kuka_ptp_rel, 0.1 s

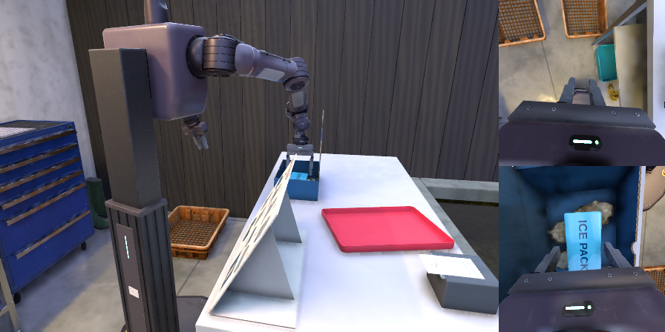R joints 80 26 -120 51 -73 16 100, 516 -302 872, -26 -9 -96, -31 95 -1, 85. L joints 67 58 -92 114 -55 -30 -41, 460 182 943, 33 -13 -94, 5 -99 15, 26. Torso joints 852. Base. Camera -732 -801 1342, 81 49 -31, 51 -86 -2

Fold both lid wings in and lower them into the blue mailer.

R: PTP_REL {A1 1.97, A2 1.76, A3 0.82, A4 3.75, A5 -1.39, A6 -1.11, A7 0.39}
R: GRIP(45.5)
L: PTP_REL {A1 -1.27, A2 1.94, A3 -0.91, A4 1.76, A5 5.76, A6 -3.09, A7 -3.92}
L: GRIP(23.3)
